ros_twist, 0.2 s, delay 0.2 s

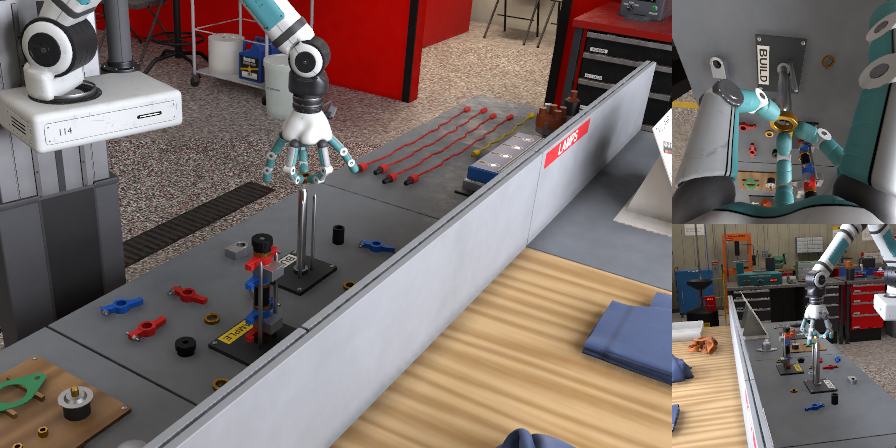R 458 314 1049, 0 0 -100, 83 -55 0, 26, tips 0 -21 132, 106 -34 135, 12 17 132, -12 17 132, -75 -25 151. Camera 1576 -612 1670, -66 60 -44, 65 75 5

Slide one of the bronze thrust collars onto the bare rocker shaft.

twist: {linear: {x: 0.002, y: 0.000, z: -0.049}, angular: {x: 0.00, y: 0.00, z: 0.00}}
gripper: {position: 0.011}
thumb: {thumb_x: 0.000, thumb_y: 0.000, thumb_z: 0.000}
index: {index_x: 0.000, index_y: 0.000, index_z: 0.000}
middle: {middle_x: 0.000, middle_y: 0.000, middle_z: 0.000}
ring: {ring_x: 0.000, ring_y: 0.000, ring_z: 0.000}
little: {little_x: 0.069, little_y: 0.024, little_z: -0.006}
